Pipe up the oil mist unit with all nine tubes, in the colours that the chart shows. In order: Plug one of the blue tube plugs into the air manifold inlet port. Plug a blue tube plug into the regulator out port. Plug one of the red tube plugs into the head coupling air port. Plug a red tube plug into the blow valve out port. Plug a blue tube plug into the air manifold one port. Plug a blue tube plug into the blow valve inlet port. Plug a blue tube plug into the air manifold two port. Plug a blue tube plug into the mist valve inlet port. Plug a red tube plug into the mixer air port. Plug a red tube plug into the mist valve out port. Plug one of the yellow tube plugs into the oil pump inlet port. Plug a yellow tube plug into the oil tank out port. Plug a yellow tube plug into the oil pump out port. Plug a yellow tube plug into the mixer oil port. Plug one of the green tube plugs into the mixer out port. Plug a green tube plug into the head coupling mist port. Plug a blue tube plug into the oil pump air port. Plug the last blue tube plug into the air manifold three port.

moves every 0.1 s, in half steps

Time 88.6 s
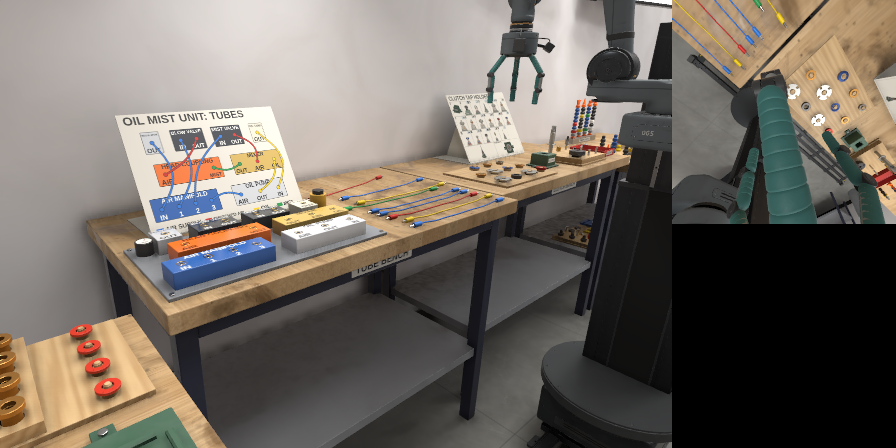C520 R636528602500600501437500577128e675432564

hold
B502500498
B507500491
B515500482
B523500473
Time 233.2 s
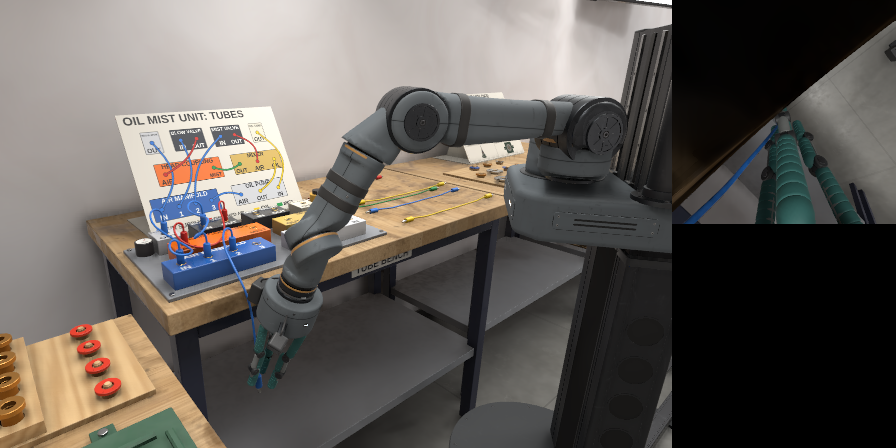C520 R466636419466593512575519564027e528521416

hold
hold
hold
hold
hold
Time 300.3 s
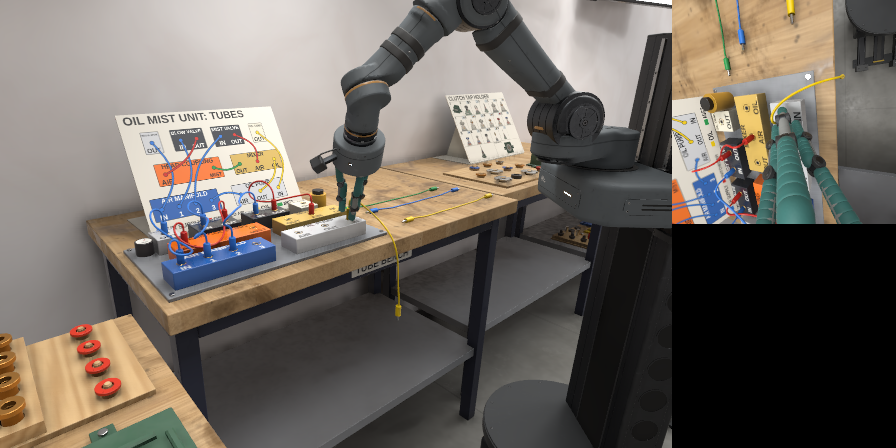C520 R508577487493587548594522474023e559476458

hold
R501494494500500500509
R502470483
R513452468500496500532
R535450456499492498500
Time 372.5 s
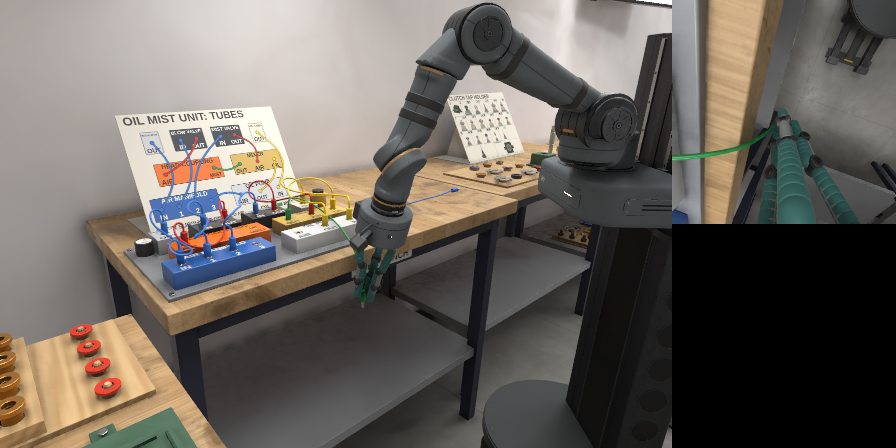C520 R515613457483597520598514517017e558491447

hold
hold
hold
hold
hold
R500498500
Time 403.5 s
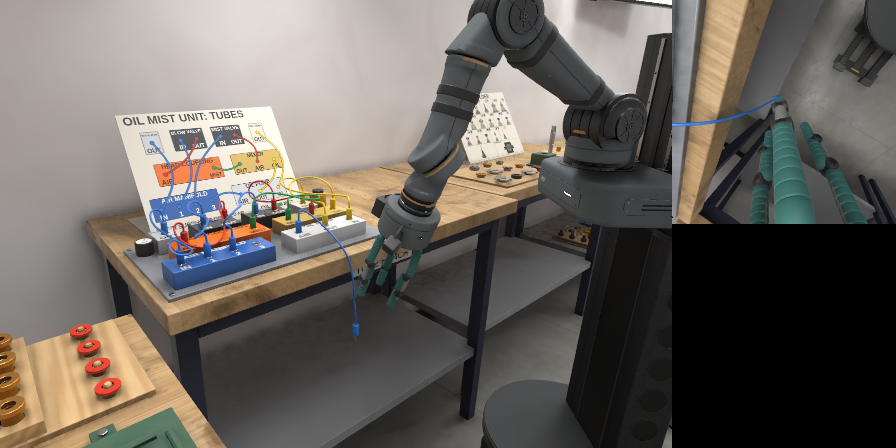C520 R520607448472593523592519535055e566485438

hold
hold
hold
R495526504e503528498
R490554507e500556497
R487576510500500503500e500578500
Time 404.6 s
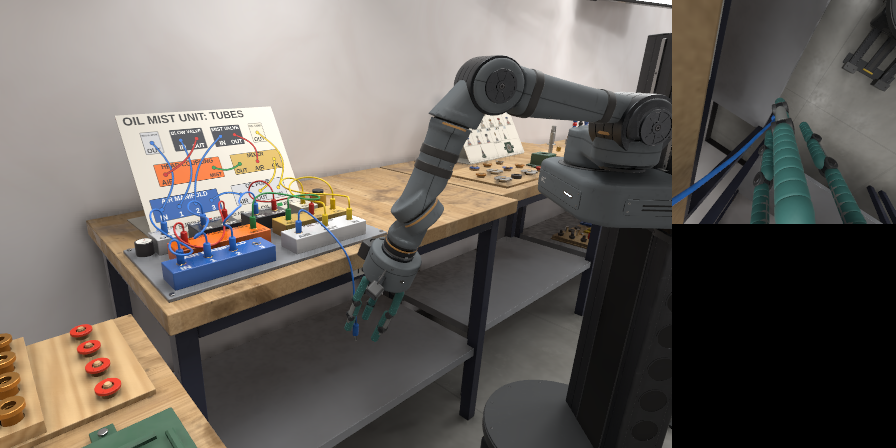C520 R513632454471593523591520535049e562511441

R486514511
hold
hold
R500500500500500500487
hold
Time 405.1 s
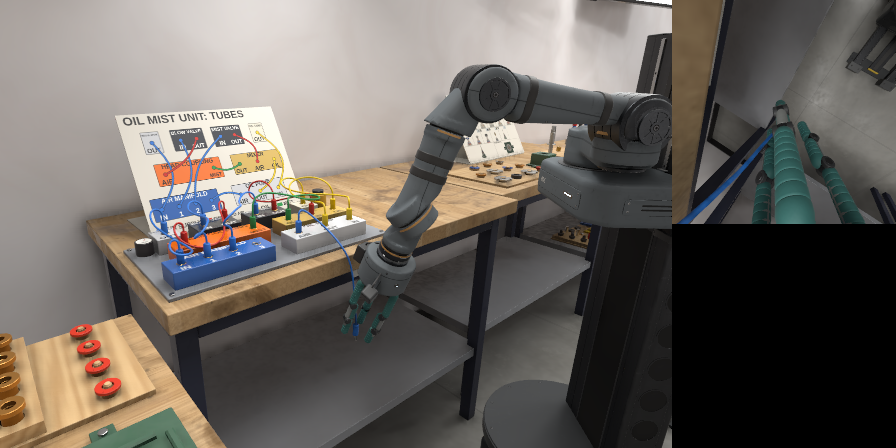C520 R511634456470593523591521535045e561513442

hold
hold
hold
hold
R500500500500500500488
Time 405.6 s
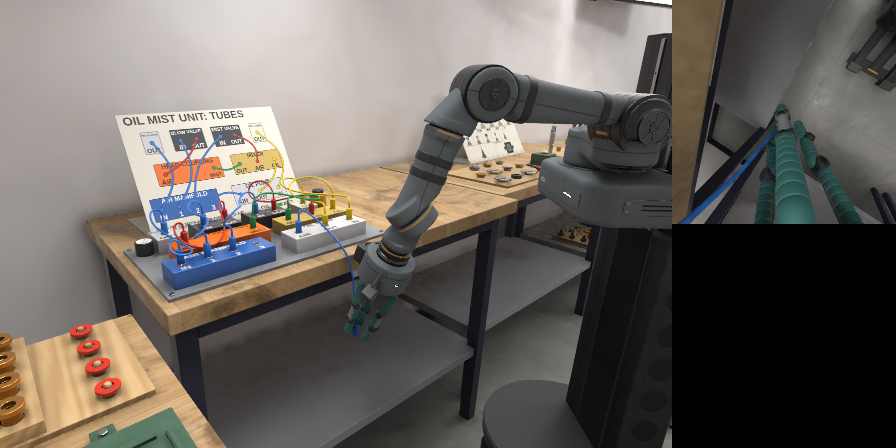C520 R511634456470593523591521535032e561513442

hold
hold
hold
hold
hold
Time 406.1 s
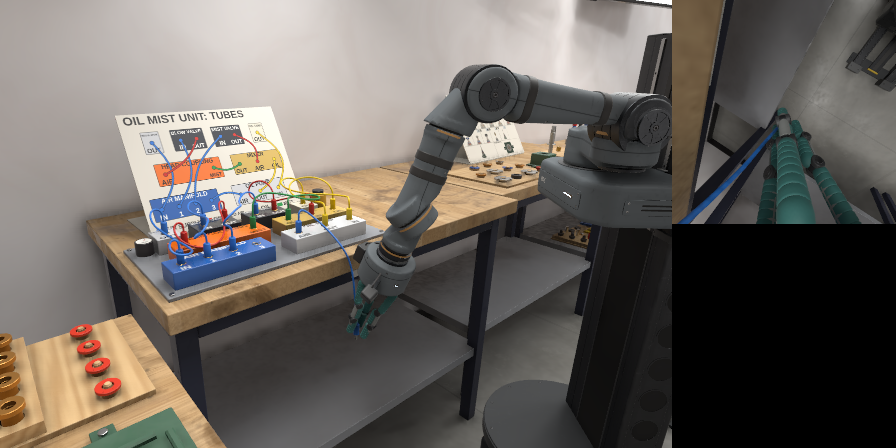C520 R511634456470593523591521535020e561513442

hold
R502496499
R503494498
R503494498
hold
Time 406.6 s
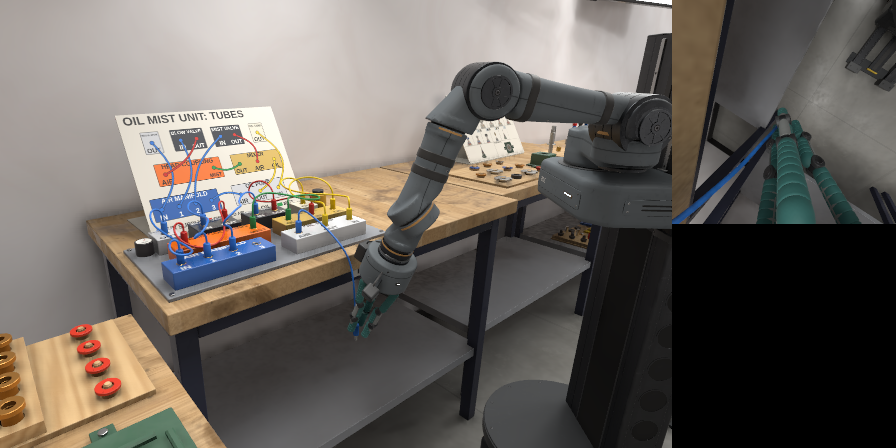C520 R512633455470593523591521535020e562512442

hold
R500502500500500500480
hold
hold
hold
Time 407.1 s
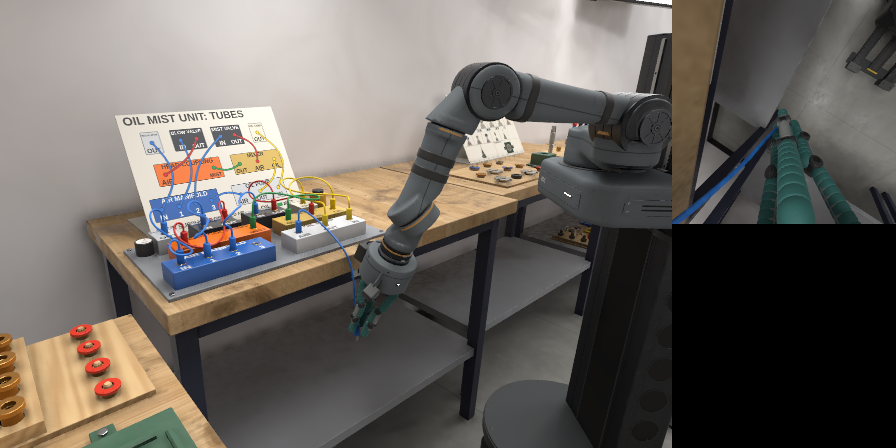C520 R512633455470593523591521535016e562513442

hold
hold
hold
hold
hold
hold
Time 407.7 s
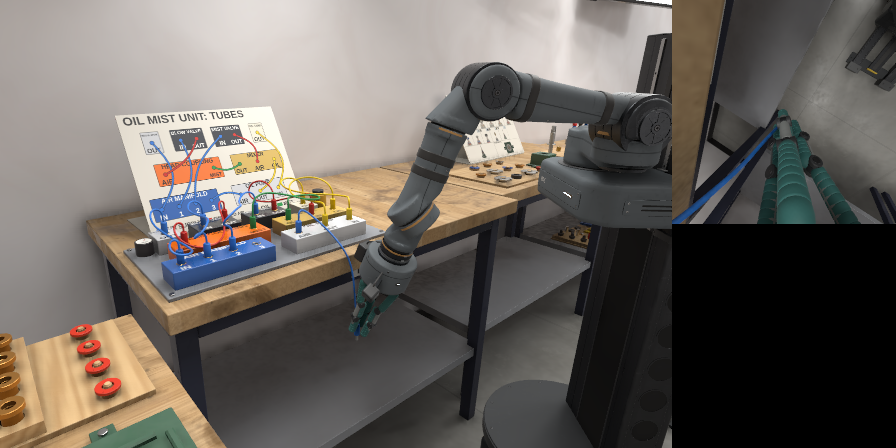C520 R512633455470593523591521535015e562513442

R488478487
R474454469
R465436456
R460428453
R459422451
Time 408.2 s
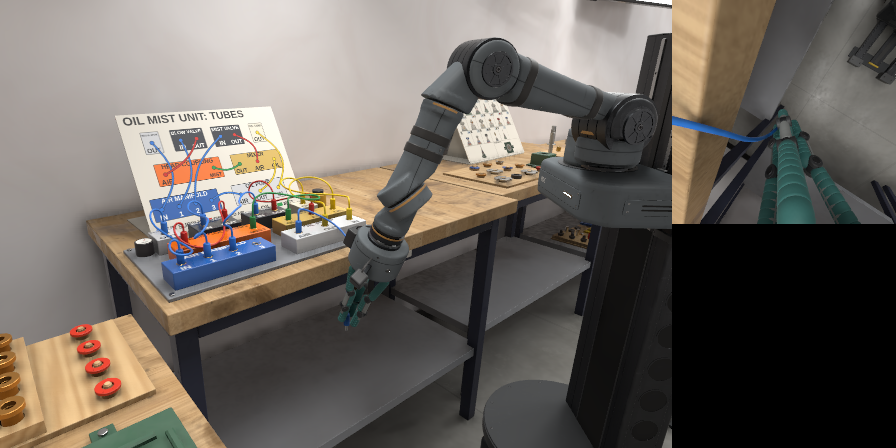C520 R505620447470592523591521535015e558502437

R457420452
R457418452500498500500
R458416457500496500500
R460412463500494500500
R460408470500494500500
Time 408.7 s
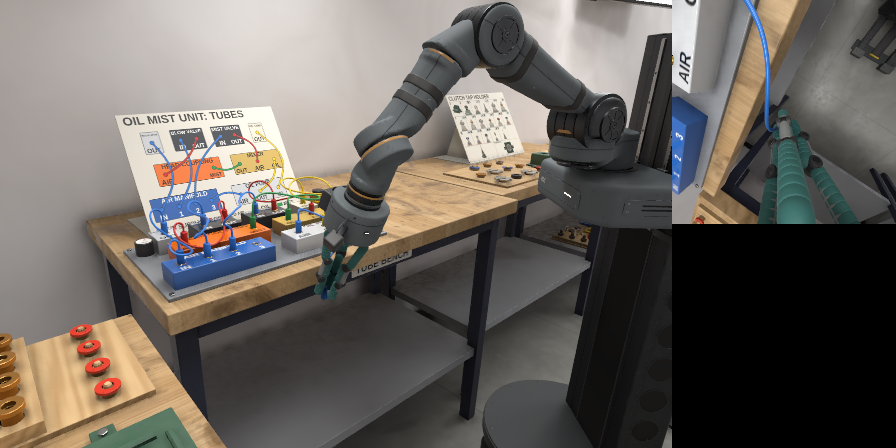C520 R494597435469592522591521537015e558491436

R460406477500492500500
R462406486500490500500
R462406496500488500500
R461406504502486499500
R456412521503486500500
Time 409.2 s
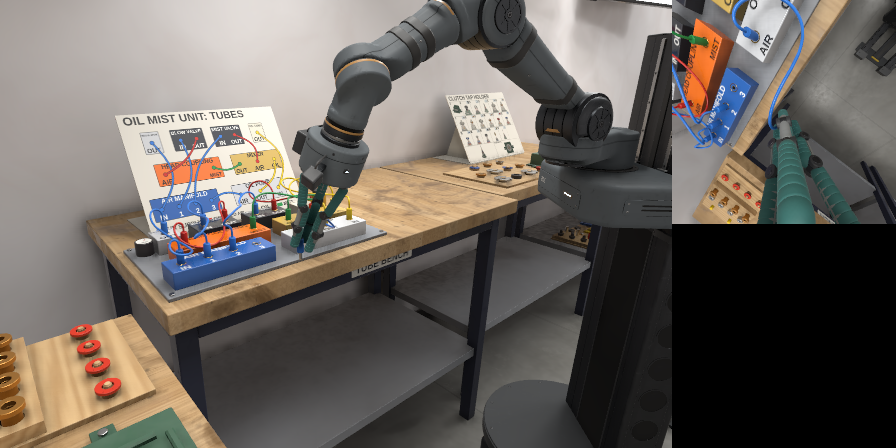C520 R484572432468593520587520546015e559485440

R450426540503486500500
R446454565501486502500
R446484578500486500500
R442514573500488500500
R443534555500492500500
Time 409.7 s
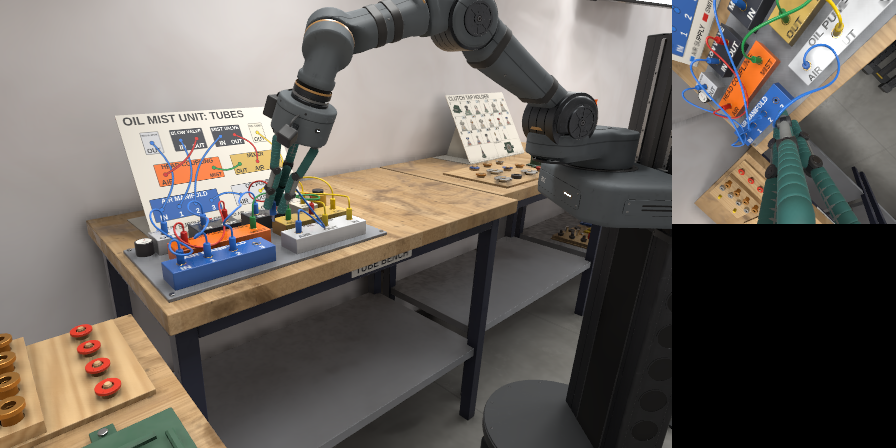C520 R470562448466593517580519556015e551486452

R450544527501496502500
R464542505
R482526496
R493508498
hold
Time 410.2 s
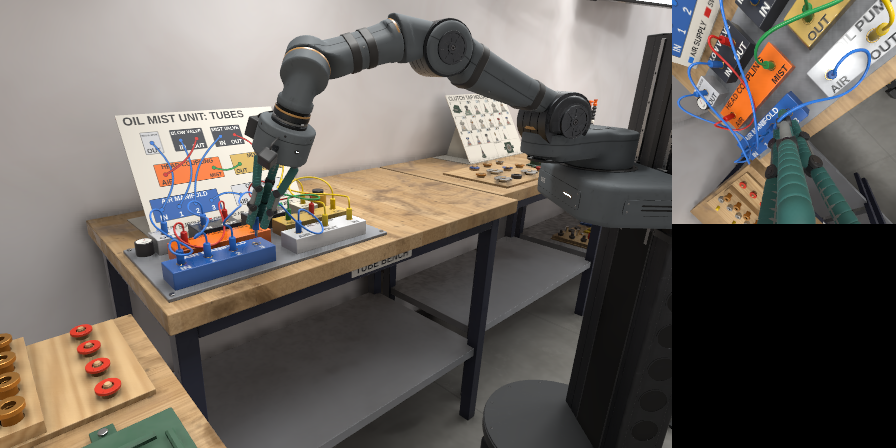C520 R462570452465592517579519558015e545495454

hold
hold
R502510496
R502518493
R502518496
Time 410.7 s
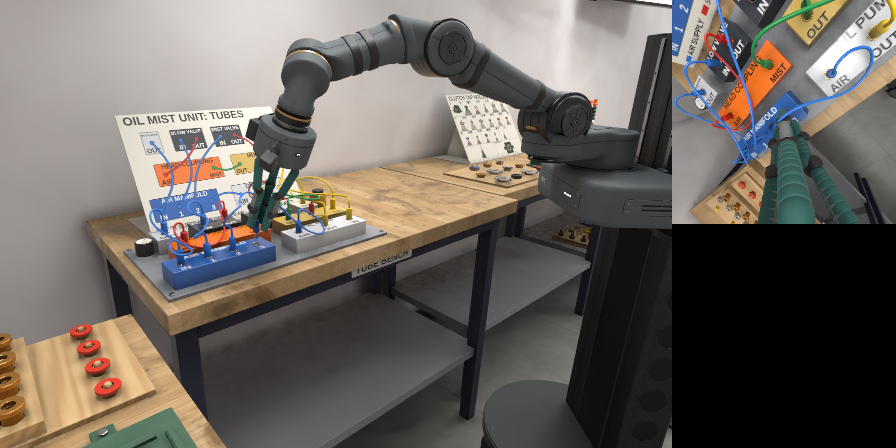C520 R463572451465592517579520558015e545496454

R498514501
R498512504
R500512503
R500510500
R502510499
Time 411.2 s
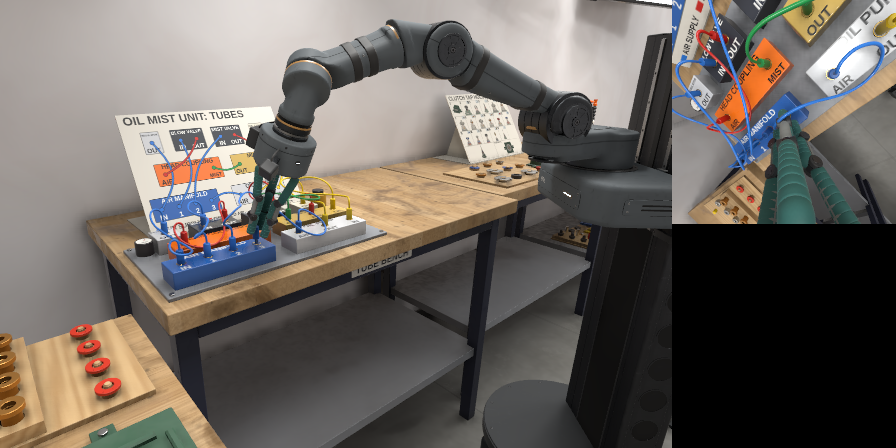C520 R462575451465592517579520558015e545497454

hold
hold
hold
R503512500499496498500
R503516500499492498500
R503518500502488499500
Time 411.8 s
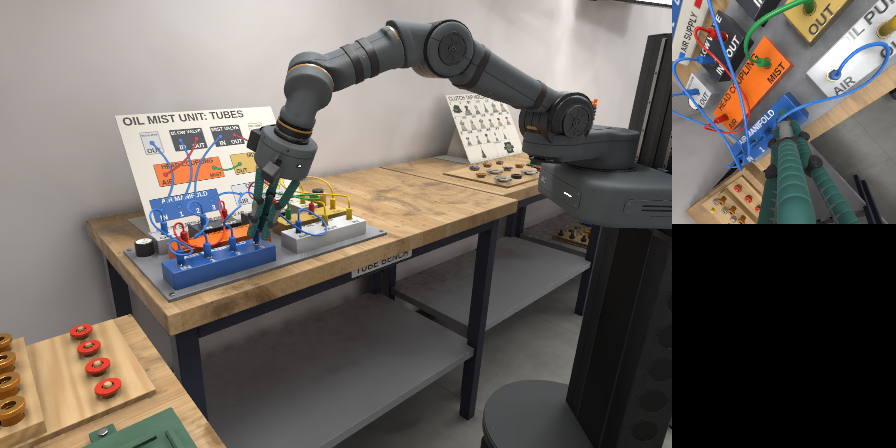C520 R462576451464592515577520560015e545496454

R506520501502484499500
R506522501500480497500
R504524502499478496500
R504526502501476494500
R504528502501476494500
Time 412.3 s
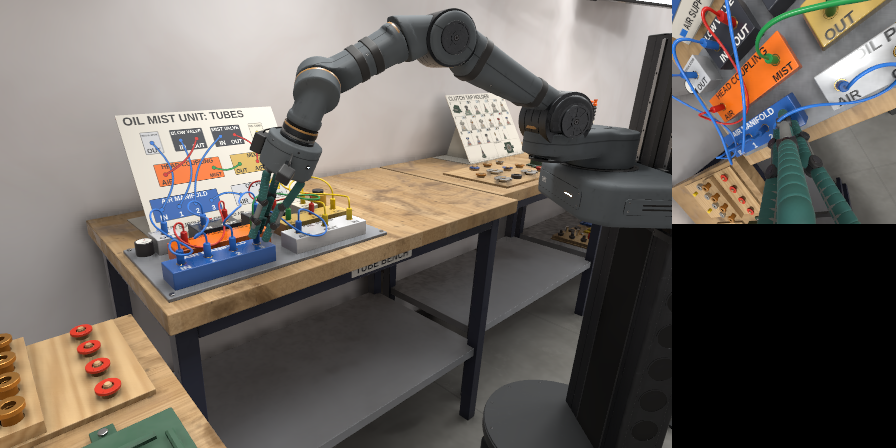C520 R463578452460591509564521574015e546492457

R504522502499482496500
R506522501499488496500
hold
R504522499501498494500
hold
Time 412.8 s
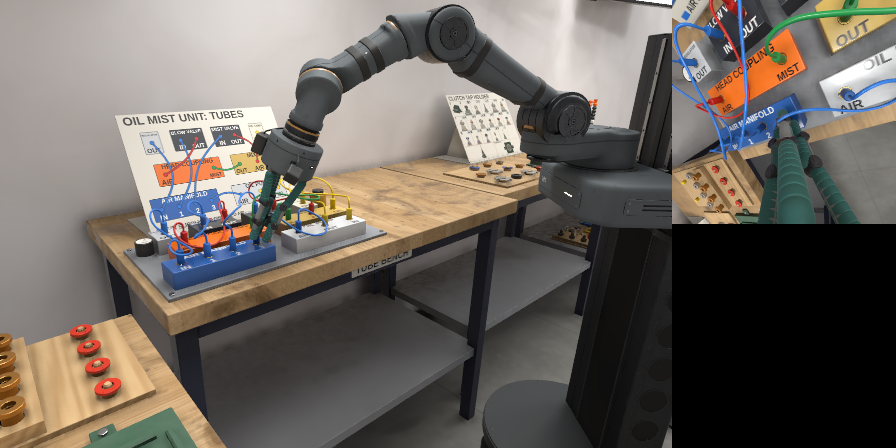C520 R463578452459591505557521580015e546490459

hold
R503508500
R500498500
R500496500
hold
hold
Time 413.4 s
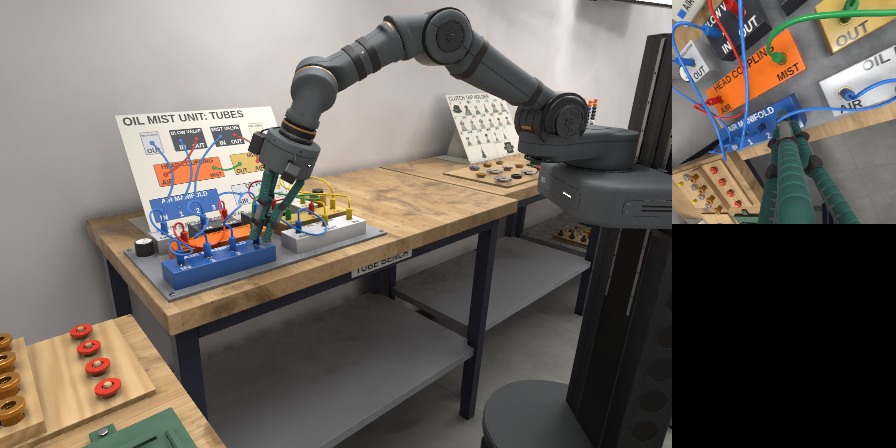C520 R463578452462592505557520580015e546491460

R502496499500500500510
R502496499500500500508
hold
hold
R513496500500500500507
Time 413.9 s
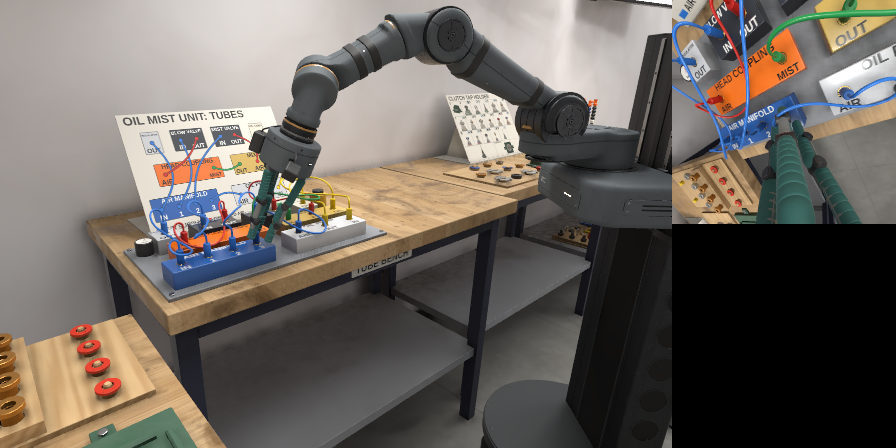C520 R463577452461592505557520580025e546490460

R538488497
R554468492
R560446490
R552428493502500499540
R538416494502500499540
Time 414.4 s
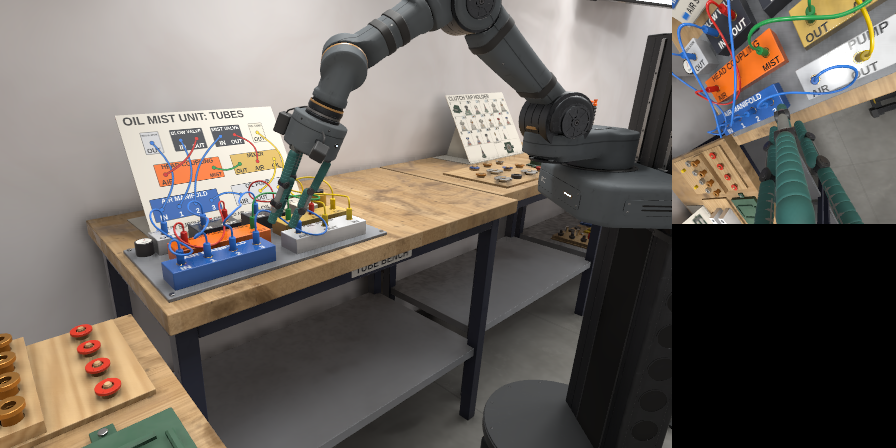C520 R475566450460592505557521580036e558476459

R526410491500500497540
R519408488500500497537
R513408488
R510412487
R509422488
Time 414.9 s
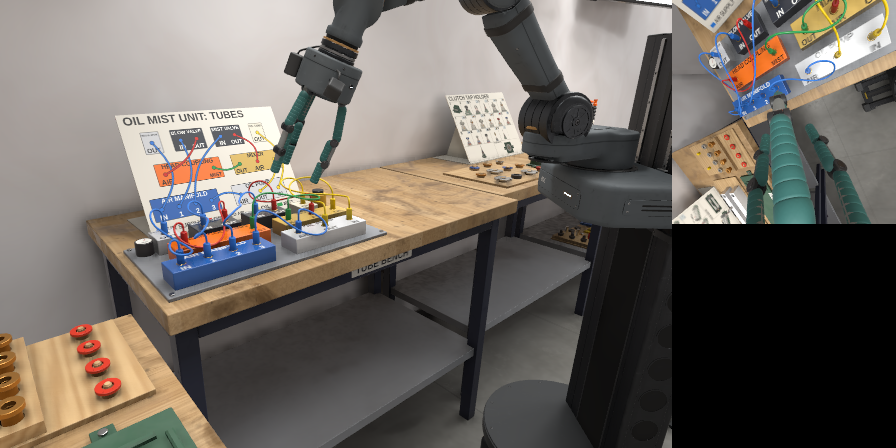C520 R481542447461592505557520580078e566469459

R506438491
R504462495
R500484500
hold
hold
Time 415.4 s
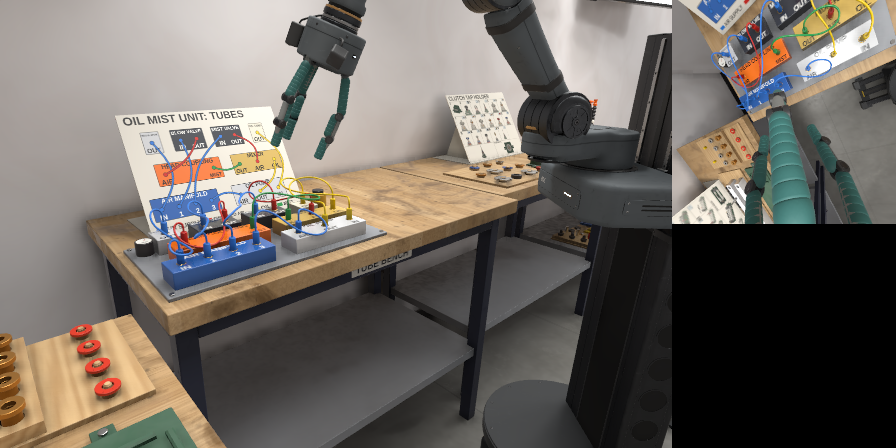C520 R482533446461592505557520580080e567469459

R499500498
hold
hold
hold
hold
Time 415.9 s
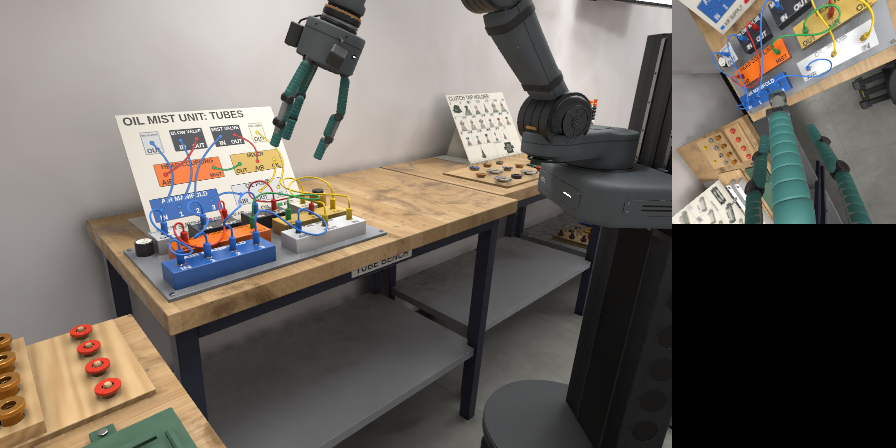C520 R481533446461592505557520580080e566469459

hold
hold
hold
hold
hold
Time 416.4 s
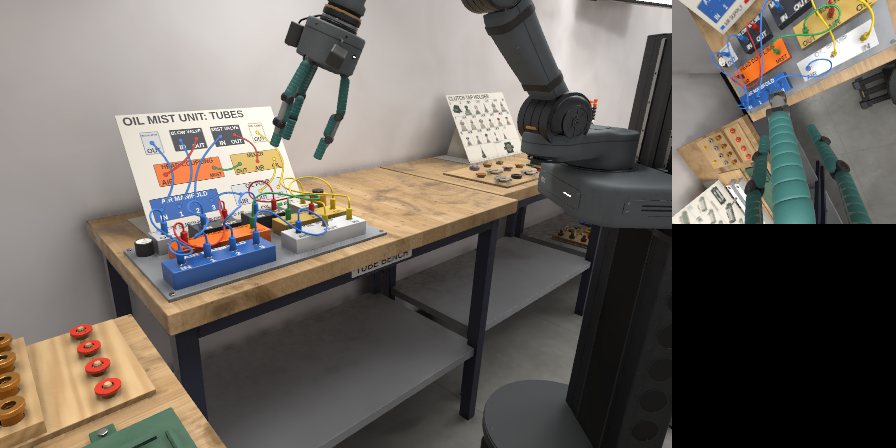C520 R481533446461592505557520580080e566469459

done
